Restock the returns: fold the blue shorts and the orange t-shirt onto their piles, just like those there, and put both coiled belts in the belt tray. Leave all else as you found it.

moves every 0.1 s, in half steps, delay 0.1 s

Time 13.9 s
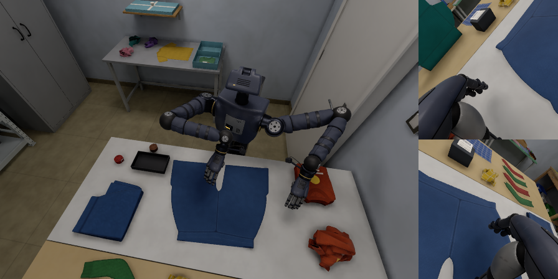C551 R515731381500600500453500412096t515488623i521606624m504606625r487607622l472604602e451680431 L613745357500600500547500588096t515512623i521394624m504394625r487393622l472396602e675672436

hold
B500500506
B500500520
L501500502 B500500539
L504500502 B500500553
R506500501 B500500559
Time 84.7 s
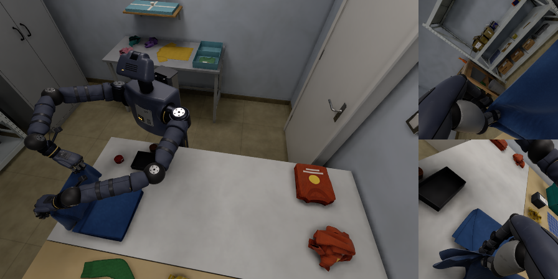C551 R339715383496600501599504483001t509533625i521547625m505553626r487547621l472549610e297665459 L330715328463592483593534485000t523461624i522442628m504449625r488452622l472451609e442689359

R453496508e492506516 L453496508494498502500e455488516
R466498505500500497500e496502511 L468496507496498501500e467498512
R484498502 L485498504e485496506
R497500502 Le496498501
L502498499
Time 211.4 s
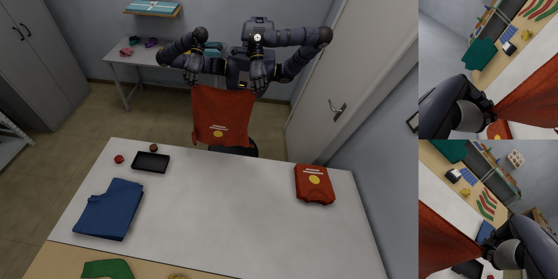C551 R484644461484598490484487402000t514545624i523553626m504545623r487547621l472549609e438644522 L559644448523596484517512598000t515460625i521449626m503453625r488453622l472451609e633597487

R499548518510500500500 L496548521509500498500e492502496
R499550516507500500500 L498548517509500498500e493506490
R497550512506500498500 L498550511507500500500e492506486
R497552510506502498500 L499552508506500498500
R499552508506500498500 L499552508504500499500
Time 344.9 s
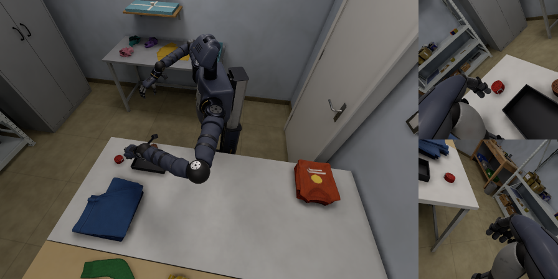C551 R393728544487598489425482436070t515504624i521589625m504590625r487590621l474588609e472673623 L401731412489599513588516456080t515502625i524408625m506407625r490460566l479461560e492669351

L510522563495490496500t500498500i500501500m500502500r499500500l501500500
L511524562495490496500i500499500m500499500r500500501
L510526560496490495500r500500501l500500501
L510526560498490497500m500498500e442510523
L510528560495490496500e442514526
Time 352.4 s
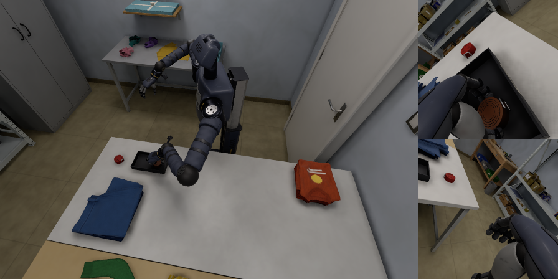C551 R393728544487598489425482436070t515504624i521589625m504590625r487590621l474588609e472673623 L420770423500600500599500483051t516488624i524422626m506422625r490457556l478458551e481687355

Lt500503500i500496500m500496500
Lt500506500i500493500m500493500r500501502l500501501
Lt500504500r500503503l500500503
Lr500501505l500501504
Lm500499500r500501503l501503504
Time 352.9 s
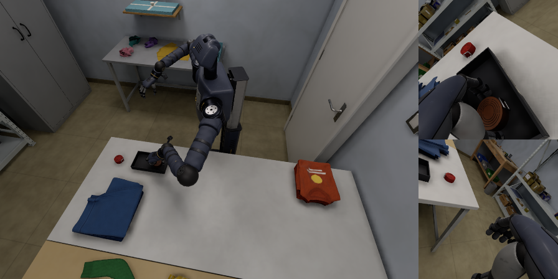C551 R393728544487598489425482436070t515504624i521589625m504590625r487590621l474588609e472673623 L420770423500600500599500483064t515493624i524414626m506414625r490459558l478459553e480687355

Lr500499505l501502505
Lr500501505
Lt500499500r500501505
Ll500500502
hold
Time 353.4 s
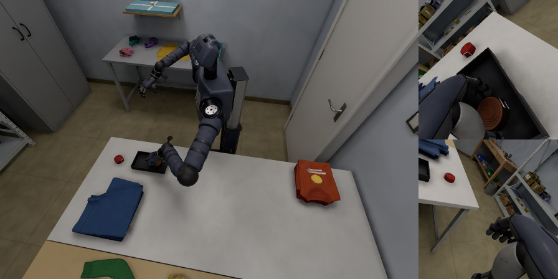C551 R393728544487598489425482436070t515504624i521589625m504590625r487590621l474588609e472673623 L420770423500600500599500483064t515493624i524414626m506414625r490460566l479461559e480687355

hold
L500484500t499504500i500496500m500496500
L500468500
L497450500500496500500
L488440501500492500500
L470444503500486500500
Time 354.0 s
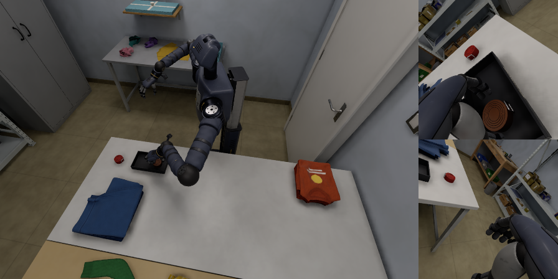C551 R393728544487598489425482436070t515504624i521589625m504590625r487590621l474588609e472673623 L420763423500600500599500484071t515496624i524410626m506410625r490460566l478461560e482684354

L452456506500482500500e461480512
L440472507500478500500e444488525
L433484508500472500500
L432492509500470500500
L432494509500470500500
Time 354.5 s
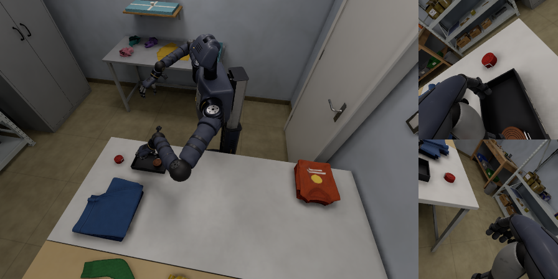C551 R393728544487598489425482436070t515504624i521589625m504590625r487590621l474588609e472673623 L406753425500600500600500503071t515496624i524410626m506410625r490460566l478461560e471681359

L432496509500470500500
L430496507500470500500e442504543
L430498507498472501500e445500544
L430496507498472501500e448502547
L432498509500470500500e450506550
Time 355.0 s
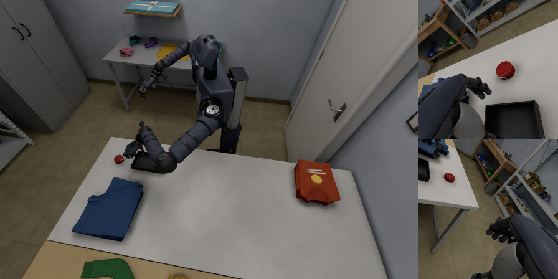C551 R393728544487598489425482436070t515504624i521589625m504590625r487590621l474588609e472673623 L387752427500600500595500531071t515496624i524410626m506410625r490460566l478461560e455682370

L432500509500470500500e452510553
L432502509498472501500e453510558
L432506509498472501500e456510561
L432512509501472502500e460512563
L436516508501472502500
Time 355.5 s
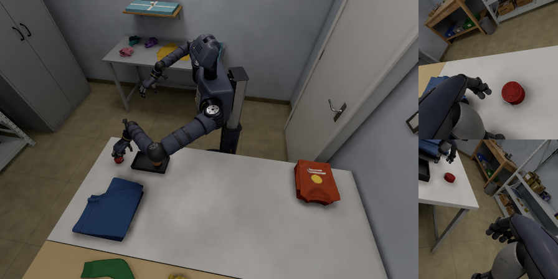C551 R393728544487598489425482436070t515504624i521589625m504590625r487590621l474588609e472673623 L368752430500600500583500556071t515496624i524410626m506410625r490460566l478461560e442684385

L449516506498478501500
L464512502498484501500
L481506502
hold
hold
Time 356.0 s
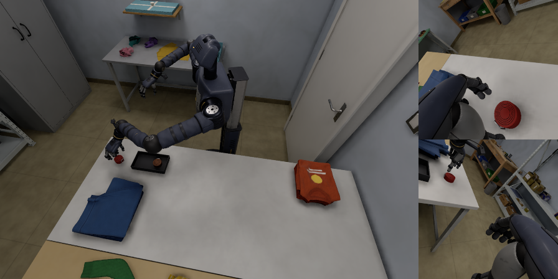C551 R393728544487598489425482436070t515504624i521589625m504590625r487590621l474588609e472673623 L356756431500600500572500570071t515496624i524410626m506410625r490460566l478461560e435688399

hold
L496518501
L491536502
L491544502
L494544499
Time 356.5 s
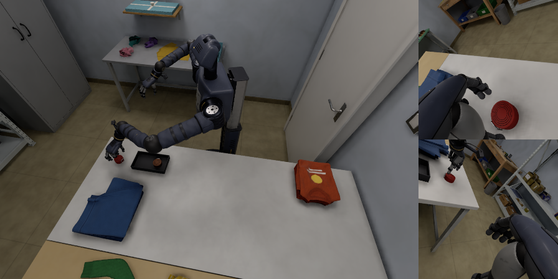C551 R393728544487598489425482436070t515504624i521589625m504590625r487590621l474588609e472673623 L355760431500600500572500570071t515496624i524410626m506410625r490460566l478461560e435690400

L499544498
L500540500
L500524500
L501510502
Le497494502
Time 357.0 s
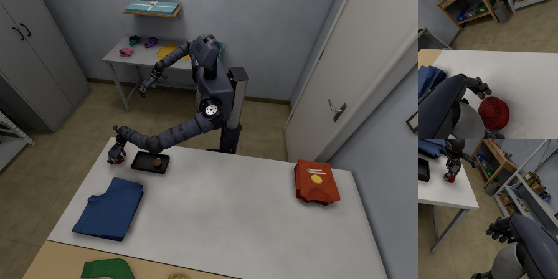C551 R393728544487598489425482436070t515504624i521589625m504590625r487590621l474588609e472673623 L355770431500600500572500570071t515496624i524410626m506410625r490460566l478461560e435696404

hold
hold
Lt500495500i500503500m500504500
Lt500487500i500511500m500512500
Lt500487500i500511500m500512500
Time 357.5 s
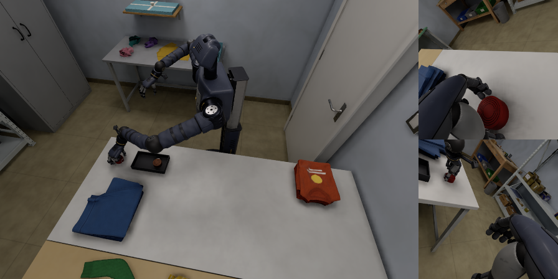C551 R393728544487598489425482437070t515504624i521589625m504590625r487590621l474588609e472673623 L355771432500600500572500570068t515494624i524411626m506412625r490460566l478461560e435695404

Lt500499500i500506500m500506500
Lt501495500m500502500r500500499l501500499
Lt501487499i499504500m500504499r500500497l501500498
Lt501478497i499508499m500509498l501500497
Li499509499m500510498r500500497
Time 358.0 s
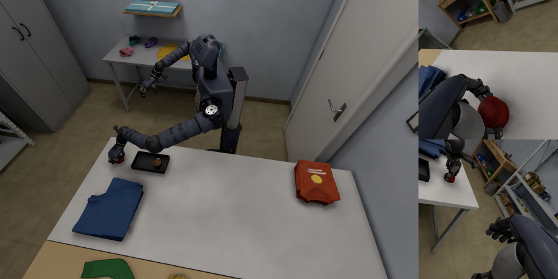C551 R393728544487598489425482436070t515504624i521589625m504590625r487590621l474588609e472673623 L355771432500600500572500570050t515484624i524419626m506420625r490460564l479461558e435695404

Lt501480496i499512498m500512497r500500497l501500497
Lr500500497
Lm500512497r500500497l500500498
Lr500500497l500500498
hold
L500496500i499510499r500499497l500499498
L500486500
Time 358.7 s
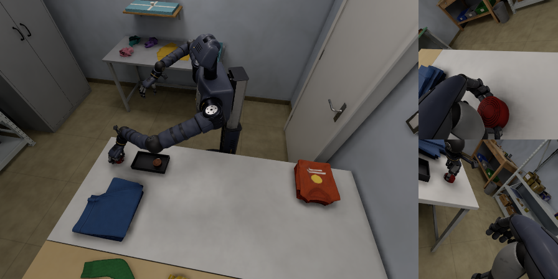C551 R393728544487598489425482436070t515504624i521589625m504590625r487590621l474588609e472673623 L355771432500600500572500570048t515484624i524421625m506421625r491460559l479461554e435695404

L500472500
L502458499
L503446498500502500500r499499499l500499499
L518446497500508500500
L533456498500512500500
